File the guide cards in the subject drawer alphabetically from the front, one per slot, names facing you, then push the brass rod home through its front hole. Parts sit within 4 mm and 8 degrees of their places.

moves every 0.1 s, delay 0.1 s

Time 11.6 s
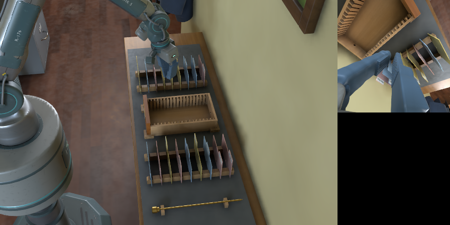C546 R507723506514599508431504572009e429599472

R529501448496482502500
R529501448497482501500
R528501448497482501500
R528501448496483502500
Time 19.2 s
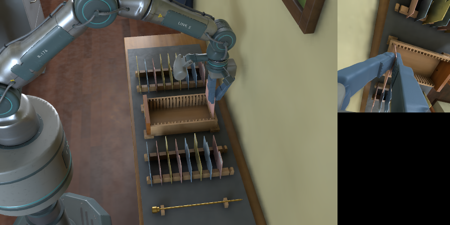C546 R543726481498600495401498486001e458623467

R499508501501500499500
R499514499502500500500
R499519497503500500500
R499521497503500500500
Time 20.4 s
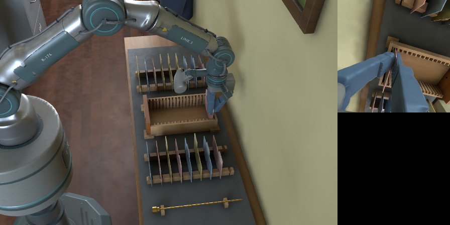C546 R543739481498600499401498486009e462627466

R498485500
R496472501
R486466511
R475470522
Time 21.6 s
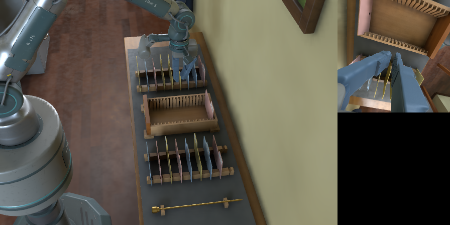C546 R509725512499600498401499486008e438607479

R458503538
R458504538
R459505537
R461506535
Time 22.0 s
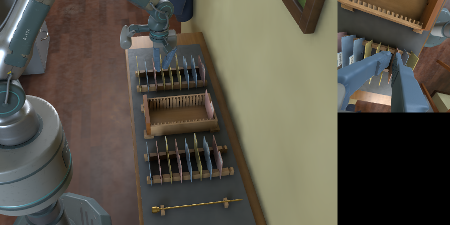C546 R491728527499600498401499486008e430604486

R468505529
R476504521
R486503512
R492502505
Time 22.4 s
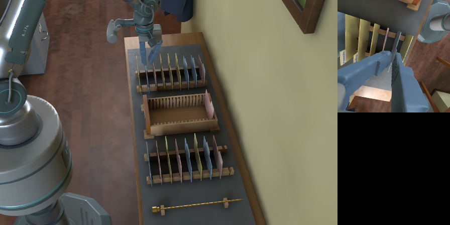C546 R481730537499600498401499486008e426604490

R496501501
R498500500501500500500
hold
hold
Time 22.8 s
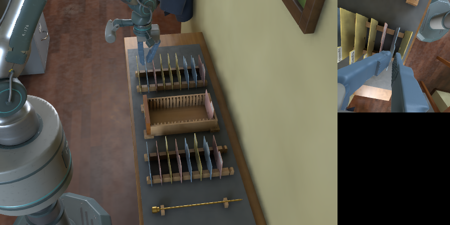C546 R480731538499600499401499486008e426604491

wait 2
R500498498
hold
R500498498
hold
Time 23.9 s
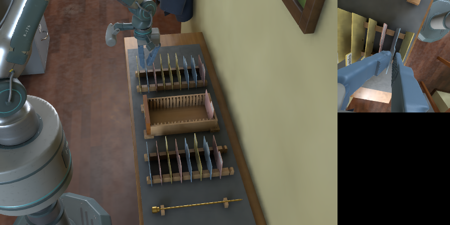C546 R481736537498600499401498485008e428607493

R504510500501500500500
R503506499
hold
hold
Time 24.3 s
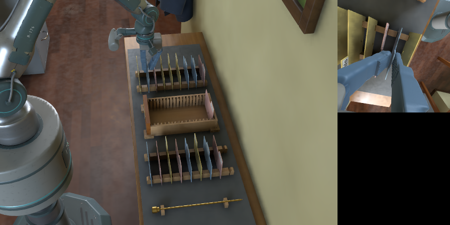C546 R482740538498600500401498485008e431609494

R499499498500500500492
hold
hold
R500498499
hold
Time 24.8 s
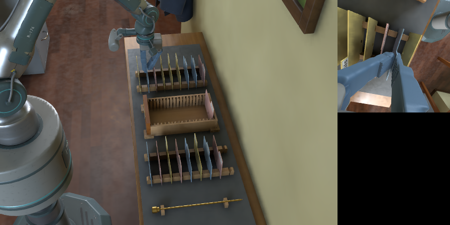C546 R482740537498600500401498485001e431609494

hold
R499499499
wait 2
R499485499
R499470498
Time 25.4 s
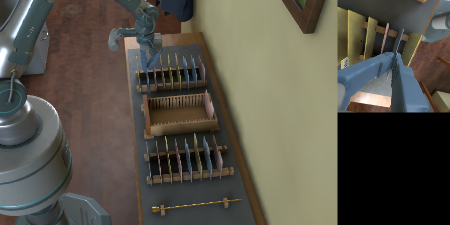C546 R482737538498600500401498485001e430608493

R500456496
R502452493
R507451487501500500500
R514455480
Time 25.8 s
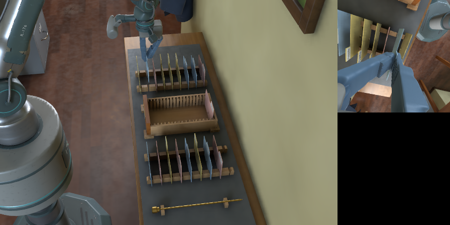C546 R484720535498600500401498485001e423601486

R523465472
R531475468
R537486466500500500500
R540494466
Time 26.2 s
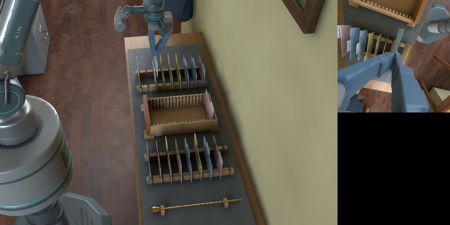C546 R496709524497600501401498485001e425599479

R541502467
R541506468501501499500
R542509469
R542510469
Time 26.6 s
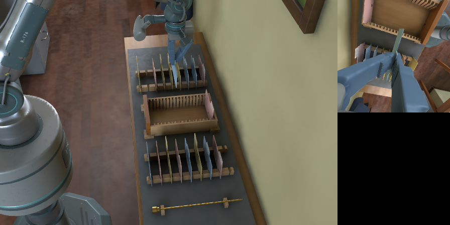C546 R513711511497600503401498486001e436605475

R541512469
R539514469500500499500
R537515470
R533514472501500499500
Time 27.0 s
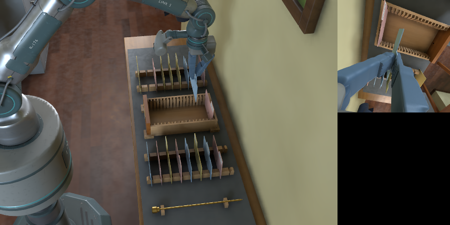C546 R530717499497600503401498486001e448614472

R524513476
R515511482
R507509490
R501507497500500500500
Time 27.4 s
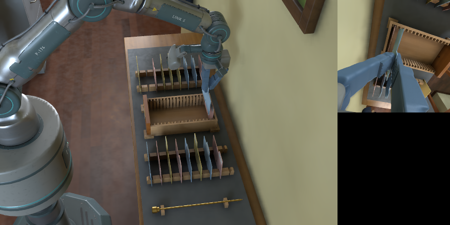C546 R538723491498600504401498486001e454619469

R499504500
hold
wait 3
R498499500
R498499501
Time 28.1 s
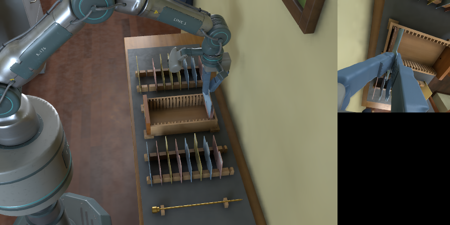C546 R538724491497600504401498486001e455620469

hold
hold
hold
R499503500
R499507500
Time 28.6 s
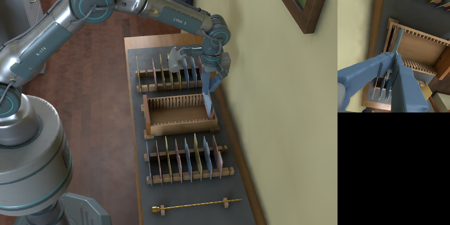C546 R538724491497600504401498486001e455620469

R499508498
R499506497
R499508499499500499500
R498512501497500499500
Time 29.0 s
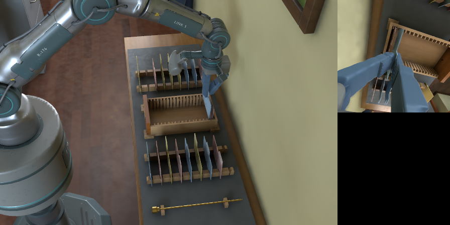C546 R538728491497600504401498486001e456621469

R498517503496500500500
R499520503497500500500
R499518502
R499514500
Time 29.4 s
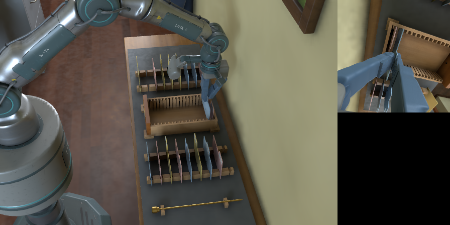C546 R538736492498600500401498486001e458625471

R498506499
hold
hold
hold
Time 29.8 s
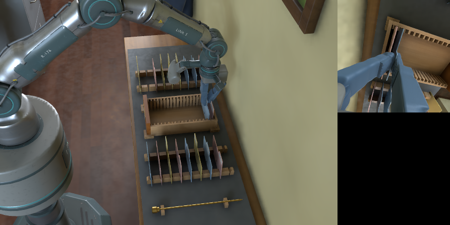C546 R538738492498600500401498486001e459625471

R500499500500500500510
R499499500500500500503
R499497500
R498485500
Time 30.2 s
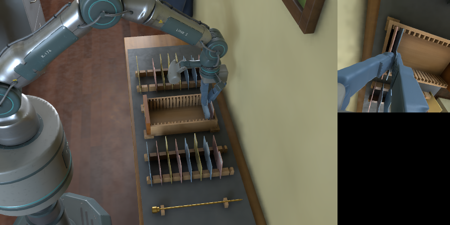C546 R538738492498600500401498486008e459625471

R496475502
R486471513
R475477525
R468486536
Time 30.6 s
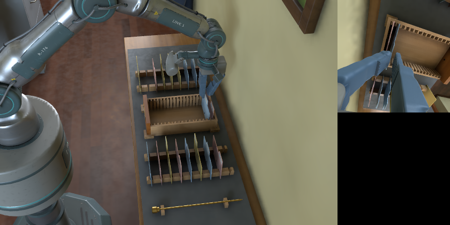C546 R533729497498600500401498486008e453619473

R467492540
R468497543
R469498544
R470499545
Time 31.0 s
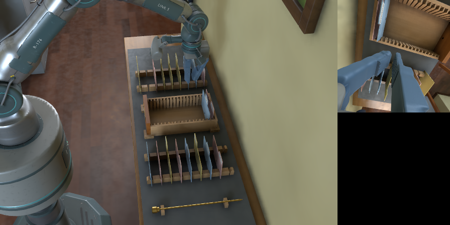C546 R520727514498600499401498486008e445614481

R472500545
R474501546
R476502547
R479502547
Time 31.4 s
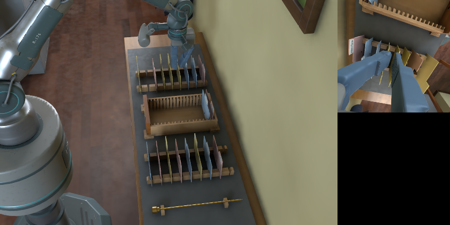C546 R509728533498600499401498486008e440614490

R482503544
R486503537
R490503529
R494502517
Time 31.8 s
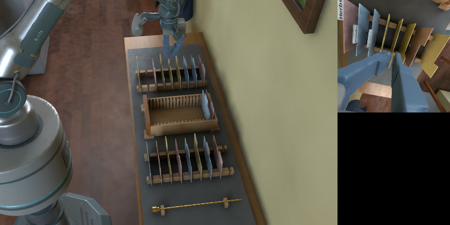C546 R503730550498600499401498486008e439617498

R497502508
hold
hold
hold
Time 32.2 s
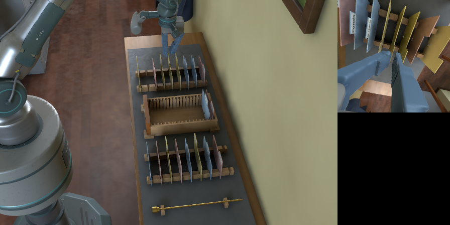C546 R502731551498600499401498486008e439618499

hold
hold
R500498498
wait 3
R500509498
R500518498
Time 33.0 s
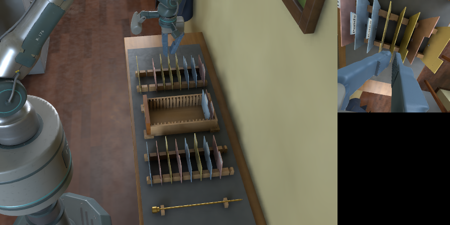C546 R503731551498600500401498486008e439619499

R501521499499500500500
R503516500
R503511500
R503505499
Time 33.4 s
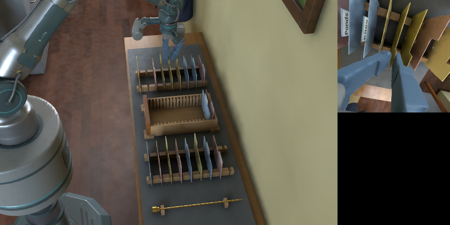C546 R504739551498600498401498486008e442623501

R502501499
hold
hold
R499498499500500500492
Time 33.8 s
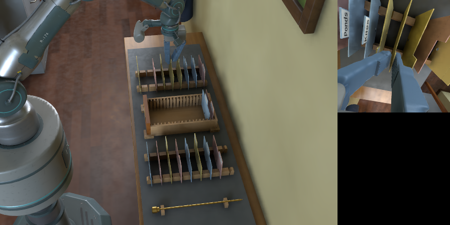C546 R505740551498600498401498486008e443624502

hold
hold
R499499498
hold
hold
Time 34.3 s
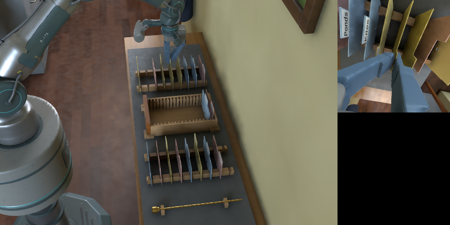C546 R504740551498600498401498486001e443624502

hold
R499485499
R499471498
R500458492501500500500
R502456484
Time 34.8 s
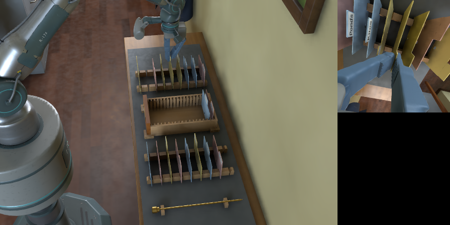C546 R505731550498600499401498486001e440619499

R507460472501500500500
R512469462
R516479455
R519486452500500500500
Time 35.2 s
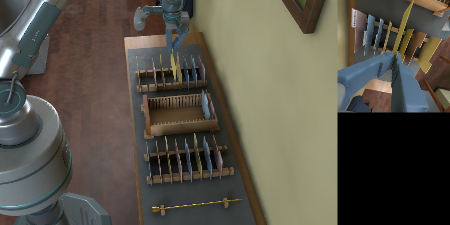C546 R508718539498600500401498486001e438612489

R522494452501500500500
R525499453
R527503454
R528505456
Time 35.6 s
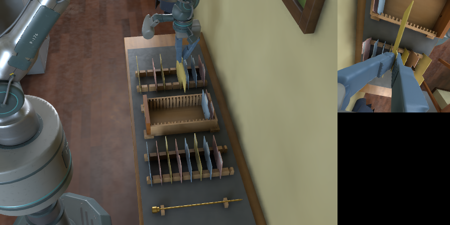C546 R518716520497600502401498485001e443612480

R528507459500500500500
R527508463
R522509471501500499500
R516508480
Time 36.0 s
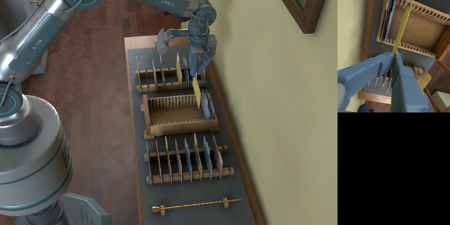C546 R530720504497600502401497485001e450616474

R507507490
R502506497
R499504500
hold
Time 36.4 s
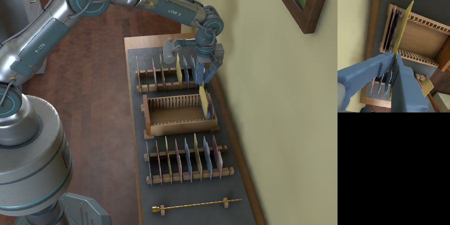C546 R534723501498600503401498485001e452618473

hold
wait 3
R499499501
hold
hold
